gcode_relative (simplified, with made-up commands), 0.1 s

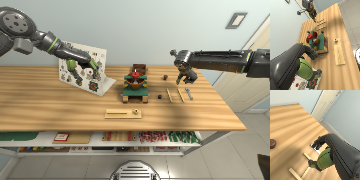R 569 -304 95, 12 4 -99, 30 -95 -1, 41, tips 15 19 124, 24 75 125, 6 75 125, -10 40 66, -22 39 60. L 429 208 244, -2 1 -100, -42 91 1, 40, tips 15 -19 124, 24 -74 125, 7 -74 125, -10 -40 66, -21 -39 60. Base. Head 0 46. Camera 104 1 498, 70 0 -72, 0 -100 0

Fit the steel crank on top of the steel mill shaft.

T1 G91 G1 X3.6 Y-17.5 Z-3.4 A-0.4 B1.8 C-5.0 S41.1
T2 G91 G1 X0.0 Y0.0 Z0.0 A0.0 B0.0 C0.0 S40.2
